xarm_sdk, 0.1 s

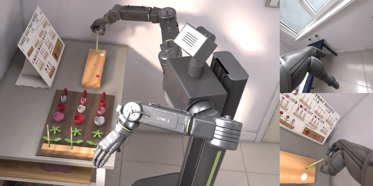R 291 -754 186, 5 -5 -100, 74 -67 7, 9, tips 14 24 90, 15 55 91, 5 37 62, -9 34 55, -18 33 50. L 483 272 353, 0 0 -100, -94 -34 0, 81, tips 13 10 103, 18 -89 104, 3 -90 105, -11 -90 102, -24 -88 86. Base. Camera 726 1116 1402, -28 -71 -65, -95 29 10
right.set_servo_cartesian([291.5, -754.4, 186.5, 176.0, 0.1, 47.9])
right.set_gripper_position(99)
right.move_thumb(14.3, 23.8, 90.3)
right.move_index(14.7, 54.8, 91.3)
right.move_middle(5.4, 36.9, 62.0)
right.move_ring(-8.7, 34.1, 55.1)
right.move_little(-18.2, 32.8, 49.8)
left.set_servo_cartesian([483.3, 271.9, 352.9, 179.9, 0.1, -70.2])
left.set_gripper_position(850)
left.move_thumb(12.7, 10.4, 103.3)
left.move_index(17.7, -89.0, 104.2)
left.move_middle(3.3, -89.5, 105.2)
left.move_ring(-10.5, -90.1, 102.1)
left.move_little(-23.7, -87.9, 85.7)
base.move(0.0, 0.0, 0.0)

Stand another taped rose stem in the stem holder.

right.set_servo_cartesian([292.0, -753.8, 209.6, 176.1, -0.1, 48.1])
right.set_gripper_position(102)
right.move_thumb(14.2, 23.8, 90.3)
right.move_index(14.5, 54.1, 91.6)
right.move_middle(5.4, 37.0, 62.1)
right.move_ring(-8.7, 34.1, 55.5)
right.move_little(-17.5, 32.7, 49.0)
left.set_servo_cartesian([483.7, 271.5, 352.9, 179.9, 0.0, -70.3])
base.move(0.0, -0.1, 0.0)
